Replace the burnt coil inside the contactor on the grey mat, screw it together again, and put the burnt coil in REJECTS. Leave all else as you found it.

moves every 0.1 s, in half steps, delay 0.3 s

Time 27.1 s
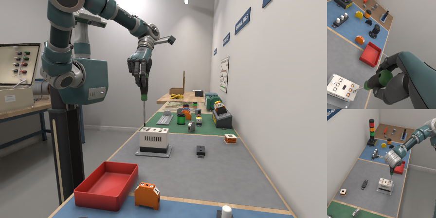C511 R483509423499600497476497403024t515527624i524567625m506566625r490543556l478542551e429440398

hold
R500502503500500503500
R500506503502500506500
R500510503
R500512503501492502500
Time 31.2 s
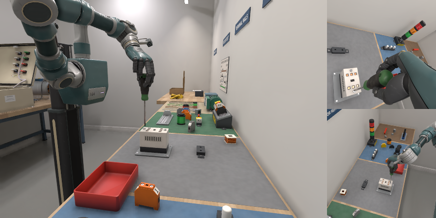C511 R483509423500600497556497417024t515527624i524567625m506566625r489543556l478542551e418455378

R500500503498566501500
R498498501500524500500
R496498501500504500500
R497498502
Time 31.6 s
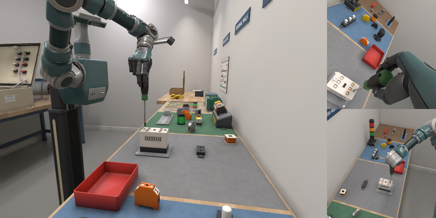C511 R483509423497600498480497402024t516527624i524567625m506566625r490543556l478542551e428441397

hold
hold
hold
R500502503501498502500t501523492m500491496
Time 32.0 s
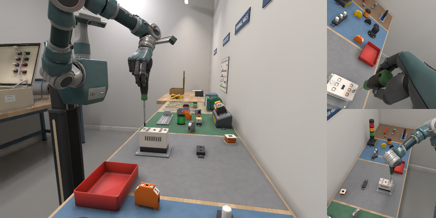C511 R483509423497600498476497403024t515527624i524567625m506566625r490543556l478542551e429440399

R500508503501498504500
R500512503
R498514504500492500500
R498510504500454500500
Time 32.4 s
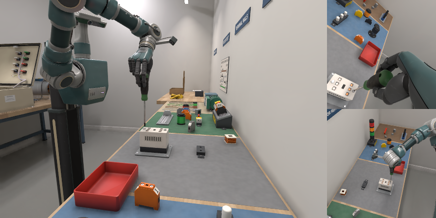C511 R483509423496600498477497403024t515527624i524567625m506566625r490543556l478542551e430440399

R497508502501412502500e458510454
R497508502501388502500e439522433
R495508504500382500500t503524493i498485496m500492498e428538419
R495508504500380500500e419556410
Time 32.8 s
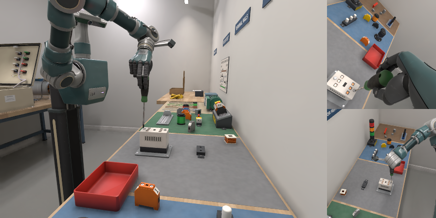C511 R483511423495600497497497400024t514527624i524567625m506565625r490543556l478542551e429441397

R495508504501380502500e413574405
R495510504501380502500e413592408
R497510502500382500500e417602420
R497510502500388500500e427598437
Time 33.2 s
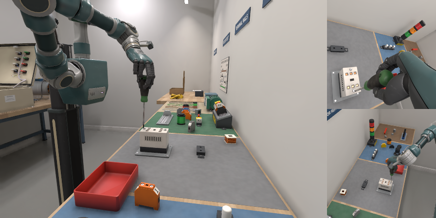C511 R483511423499600495572497430024t514527624i524567625m506566625r489543556l478542551e415447382

R497510502500394500500e445588454
R497510502501400502500e465572467
R498510501501402502500e483562475
R498510501503402500500e507566480
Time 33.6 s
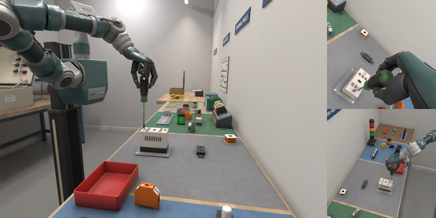C511 R483511423503600495600497503024t514527624i524567625m506566625r489543556l478542551e400465367

R498510501502398499500e531568484
R497510500500394500500e550550492
R497510500501388502500t504524492i498485495e565526503
R498508501501388502500e577510512
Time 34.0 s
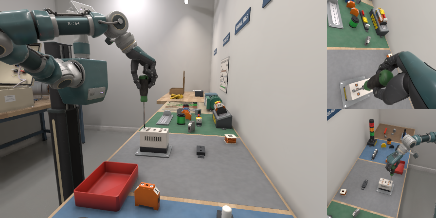C511 R483511423505600498575497566024t514527624i524567625m506566625r489543556l478542551e397477362

R500498503501422502500e557502512
R500488503500470500500
R497488502500534500500
R495488504500584500500
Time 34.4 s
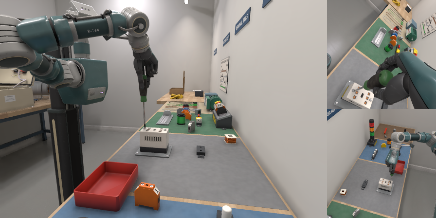C511 R483511423505600502510497599024t515527624i524567625m506566625r489543556l478542551e410483362

R495494504498608501500e425494487
R496496505499610498500
R500498507499606498500
R502500506499604498500e476472505
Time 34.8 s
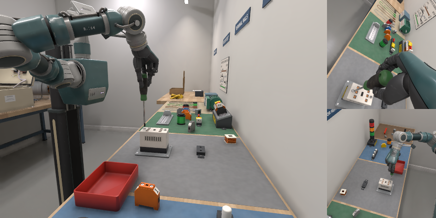C511 R483509423505600501540497591024t515527624i524567625m506566625r489543556l478542551e407483362

R501498504500604500500
R501498504500604500500
R500498503500604500500
R501498504499610498500e560426540
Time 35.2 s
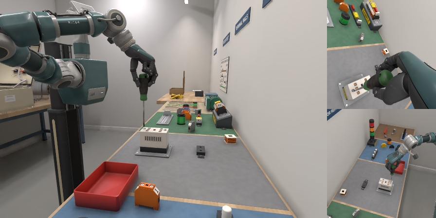C511 R483509423504600496592498539024t515527624i524567625m506566625r489543556l478542551e398479362

R501498504497616500500
R501498504497618500500e580404575
R501498502498620501500
R500498500498620501500e570418592
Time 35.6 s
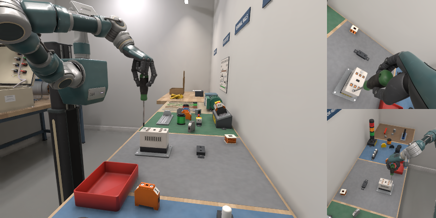C511 R483509423501600495594497466024t515527624i524567625m506566625r489543556l478542551e406467367

R498500501498618501500e556418603
R498498501498618501500e548432599
R497496502498608501500
R498498501498568501500
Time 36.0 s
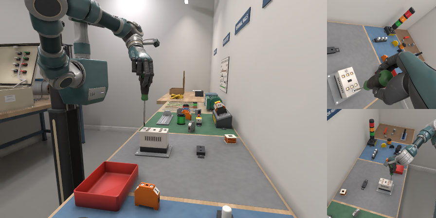C511 R483509423497600496537498407024t515527624i524567625m506566625r489543556l478542551e422450383

hold
R497498502500504500500
hold
hold
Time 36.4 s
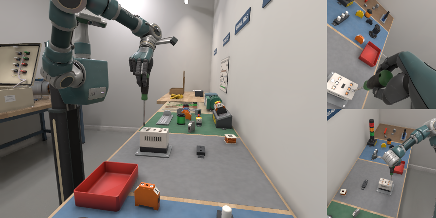C511 R483509423495600498477497403024t515527624i524567625m506566625r489543556l478542551e430441398

hold
R500500503
R498504501
R498508501499500498500
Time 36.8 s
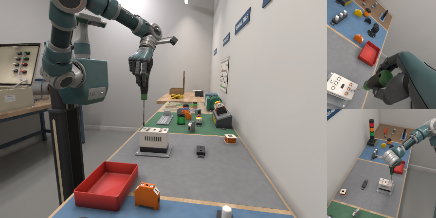C511 R483509423495600498476497403024t515527624i524567625m506566625r489543556l478542551e430441398

R498514501
R500514503499492498500
R500510503500452500500e480504480
R498506504500410500500e453508455
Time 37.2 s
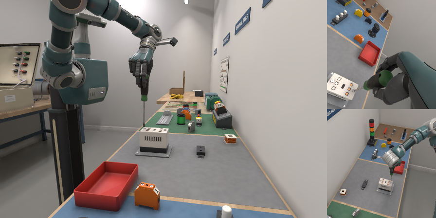C511 R483510423495600498476497403024t515527624i524567625m506566625r489543556l478542551e431441398

R494506502500388500500
R497504502500382500500
R497504502501380502500e418556409
R498506504501380502500
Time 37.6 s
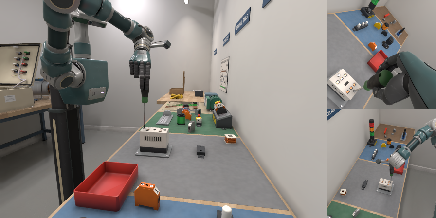C511 R483511423496600496507497400024t515527624i524567625m506565625r489543556l478542551e427442394

R496506505500382500500e409588413
R497506502502386499500
R497506502502392499500
R498506501500396500500e443582455
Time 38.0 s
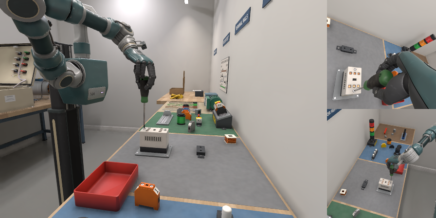C511 R483511423500600495585497447024t515527624i524567625m506565625r489543556l478542551e411452377

R497506502500400500500
R498506501502402499500
R498506501503404500500e507564480
R500506500501400502500e534562485
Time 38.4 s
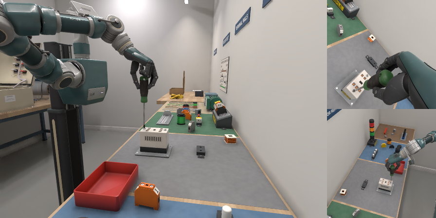C511 R483511423504600496598497519024t515527624i524567625m506565625r489543556l478542551e397470365

R500506500501394502500
R498506501500388500500
R497504502502386499500
R498496504503418500500
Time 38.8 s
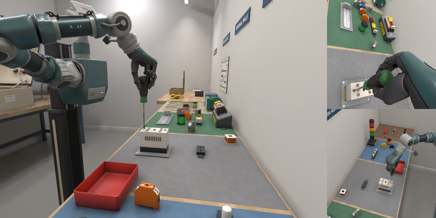C511 R483511423505600500563497577024t515527624i524567625m506565625r489543556l478542551e399481361

R500486503
R497482502498528501500
R495486504497580500500e435492487
R495494504499608498500e419492486
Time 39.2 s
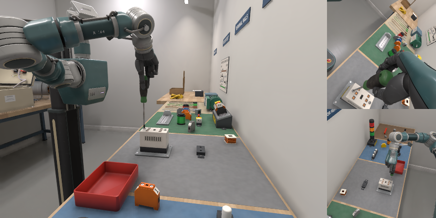C511 R483511423504600504504496600024t515527624i524567625m506566625r489543556l478542551e412484363

R498498504502610499500
R501500504500606500500t504523493i498484495m500491496
R501500504500604500500
R500498507499604498500e492464509
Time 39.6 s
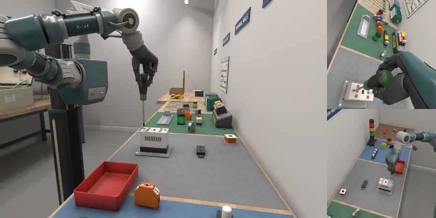C511 R482509422505600500556497583024t515527624i524567625m506566625r489543556l478542551e403482361

R499498506499604498500
R501496504499604498500
R502498503500610500500
R501498502500616500500e577416555
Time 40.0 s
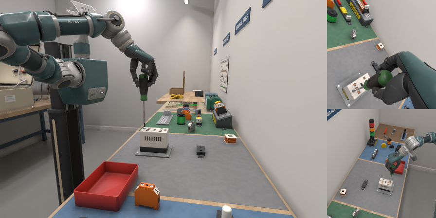C511 R483509423504600497597497524024t516526624i524567625m506565625r489543556l478542551e398478362

R500498503498618501500e578402574
R500496503497618500500t502524492m500492497
R500498503498620501500e573412596
R500500503498620501500e560414605
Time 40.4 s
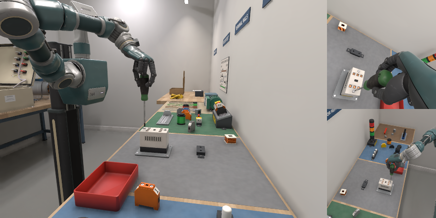C511 R483509423501600496586497449024t516526624i524567625m506565625r489543556l478542551e409464369

R498498501497620502500e552430601
R498498501498610501500e547458582
R500498500498572501500
R498498501
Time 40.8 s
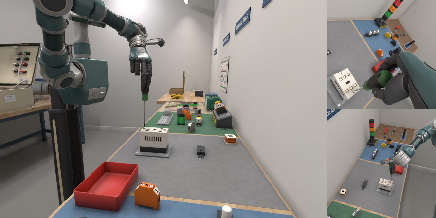C511 R483509423497600496519497402024t516526624i524567625m507565625r489543556l478542551e424445388

R497498502500504500500
hold
R498500504
R498502504502500499500
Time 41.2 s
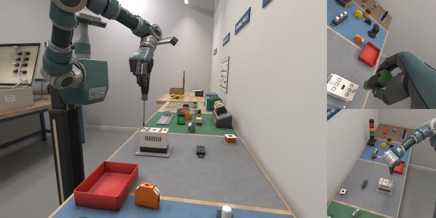C511 R483509423495600497477496403024t516526624i524567625m507565625r489543556l478542551e430440399

R495506504502500496500
R495510504
R497514502499492498500
R498510504500454500500e480504480
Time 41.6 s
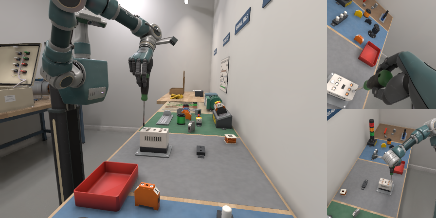C511 R483509423496600498476497403024t516526624i524567625m507565625r489543556l478542551e430440399

R498504504501412502500e453510455
R497502502501388502500
R497502502500382500500e427542414
R497504502502380499500
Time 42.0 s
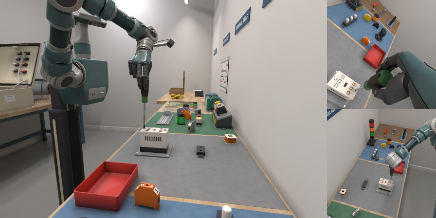C511 R483511423497600498497498400024t516526624i524567625m507565625r489543556l478542551e428440397

R498504504502380499500e411576407
R498504504500382500500
R498504504500386500500
R497504502500392500500e432594441
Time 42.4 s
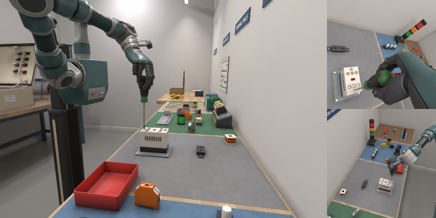C511 R482511423500600497572498430024t516526624i524567625m507565625r489543556l478542551e414448381

R498504501500396500500
R497504502500400500500
R498504501503400500500
R498504501503400500500e515568481
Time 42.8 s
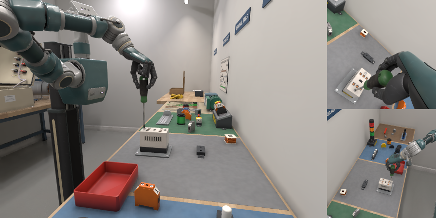C511 R482511423502600497600498501024t516526624i524567625m507565625r489543556l478542551e399465367

R500504500503394500500e544572485
R500504500501388502500
R498504501501384502500
R498502504503390500500
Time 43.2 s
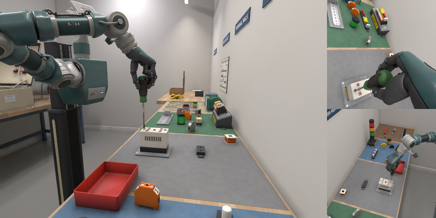C511 R482511423503600499575498566024t516526624i524567625m507565625r489543556l478542551e397478362

R498492504503426500500
R498482504500476500500
R497482502500540500500
R495490504498588501500
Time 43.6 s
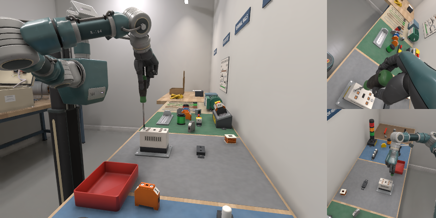C511 R482511423503600502509497600024t516526624i524567625m507565625r489543556l478542551e411484362

R497496502500610500500e422494486
R498496504499610498500
R501498504499606498500
R501498504500604500500
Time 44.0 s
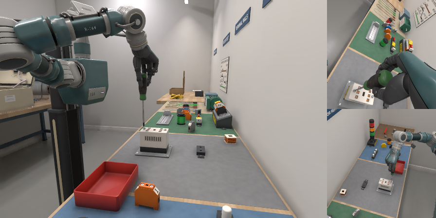C511 R482509423502600501542498591024t516526624i524567625m507565625r489543556l478542551e408484362

R501498504500604500500e496466508
R499498506499606498500
R501498504499610498500
R501498504499614498500e563428537
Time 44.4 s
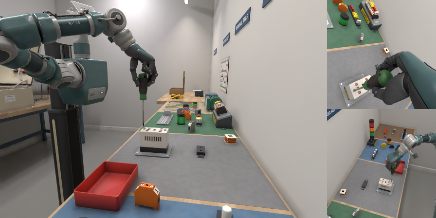C511 R482509423502600499593498537024t516526624i524567625m507565625r489543556l478542551e399481361

R501498502500618500500e572410556
R500498503498618501500
R500498503498618501500e576408583
R500500503497618502500e560398602
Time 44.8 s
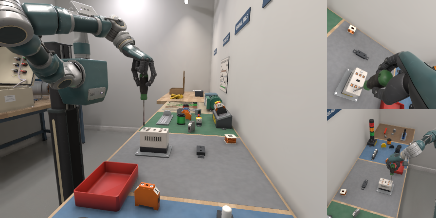C511 R482509423501600497592498461024t516526624i524567625m507565625r489543556l478542551e407469366

R498498501497620502500e547402612
R497496502498620501500e545430602
R498496501499602498500
R500498500497558500500
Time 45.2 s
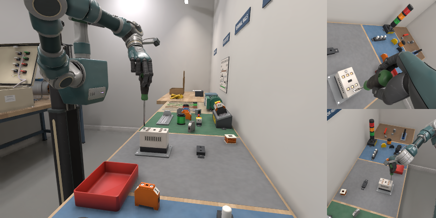C511 R483509423498600497533498406024t516526624i524567625m507565625r489543556l478542551e421449383

hold
hold
R496498505
hold
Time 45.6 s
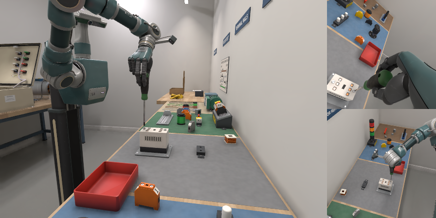C511 R483509423497600498476497403024t516526624i524567625m507565625r489543556l478542551e429440398

hold
Rt502524493m499493498
R498498504
hold
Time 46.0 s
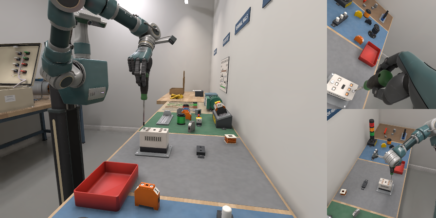C511 R482508423497600498477497403024t516526624i524567625m507565625r489543556l478542551e429440398

hold
hold
R501504502503502500500
R501508502
R500514500
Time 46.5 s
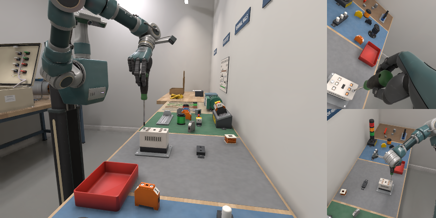C511 R482508423497600498477497403024t515527624i524567625m506565625r489543556l478542551e429440398

R498514501500492500500
R498510504500458500500
R498504504500418500500e461508462
R497504502500396500500
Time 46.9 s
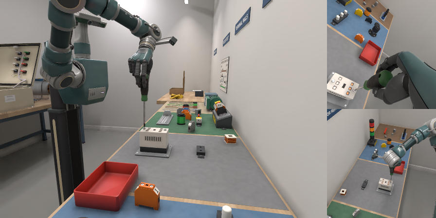C511 R483510423497600499476498403024t515527624i524567625m506565625r489543556l478542551e430441398

R497504502500392500500
R497504502500392500500e429546420
R498504504500390500500
R498504504500390500500
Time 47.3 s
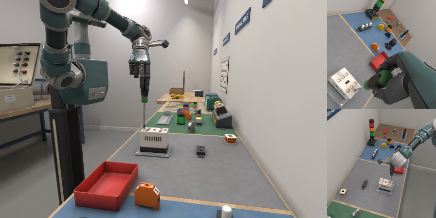C511 R483511423497600498523498403024t515527624i524567625m506565625r489543556l478542551e423443391

R497504502500390500500e420588425
R497504502500392500500
R495504504500394500500
R497504502500396500500
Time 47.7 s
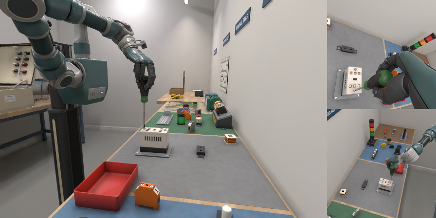C511 R483511423500600496584498445024t515527624i524567625m506565625r489543556l478542551e409454375

R498506501500398500500
R500504503503400500500e499566478
R498504501503398500500
R497506500501394502500
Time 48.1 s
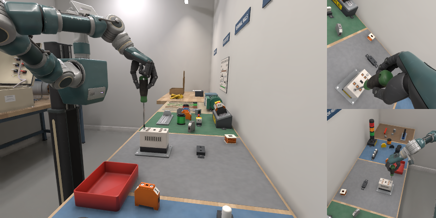C511 R482511423502600497599498517024t515527624i524567625m506565625r489543556l478542551e397471364

R498504501500392500500
R500504503500390500500
R500504503503390500500
R498504501501390502500e588502523
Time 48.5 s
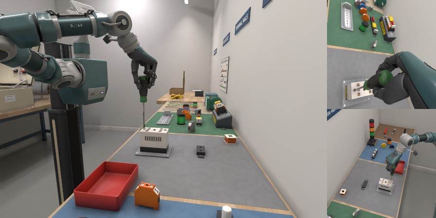C511 R482511423504600499563499577024t515527624i524567625m506565625r489543556l478542551e400480362

R498504501501390502500
R500504503500390500500e595496539
R500504503501390502500e585488543
R500500503500414503500
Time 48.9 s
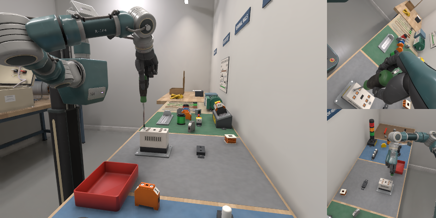C511 R483511423504600502492498600024t515527624i524567625m506565625r489543556l478542551e416482364

R500492503498452501500
R497486502500480500500
R496482501500492500500
R498486504
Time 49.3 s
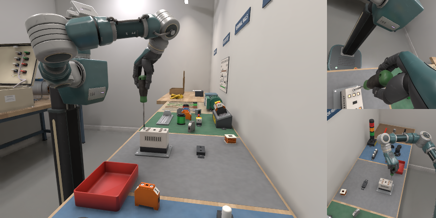C511 R483511423501600504429498570024t515527624i524567625m506565625r489543556l478542551e432480372

R499492506498498501500
hold
hold
R498500501
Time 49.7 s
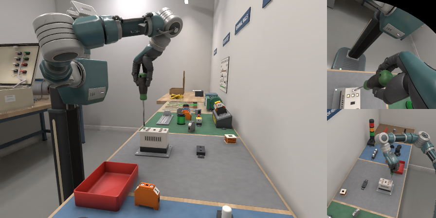C511 R483508423501600504423498563024t515527624i524567625m506566625r489543556l478542551e435479374

hold
hold
R498500501
hold
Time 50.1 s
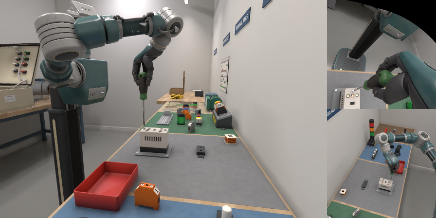C511 R483508423500600504422498563024t515527624i524567625m506566625r489543556l478542551e435479374

hold
R498498501
Rt504524492m500492497
R501498502499510498500
R507498502499546498500e471496485
R513496500500582500500
R517494499500600500500e435498467
